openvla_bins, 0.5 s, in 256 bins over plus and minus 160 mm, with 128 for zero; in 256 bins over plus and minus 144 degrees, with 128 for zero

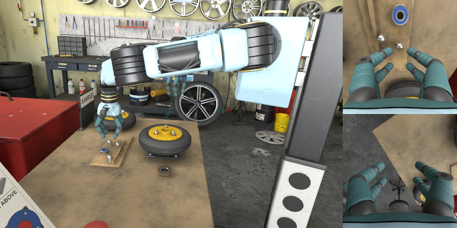R 23 -109 1073, -5 94 33, -49 26 -83, 58, tips 18 -37 131, 19 37 131, -19 37 131, -19 -37 131. L -241 77 872, -6 94 34, -100 -6 0, 26, tips 19 21 131, 19 -21 131, -19 -22 131, -19 22 131. Base. Camera 426, 5 -94 -34

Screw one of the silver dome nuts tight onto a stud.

128 128 128 128 128 128 133 128 128 128 128 128 128 128 128 128 128 128 128 128 139 130 128 129 128 60 128 128 128 128 128 128 128 128 128 128 128 128 128 128 128
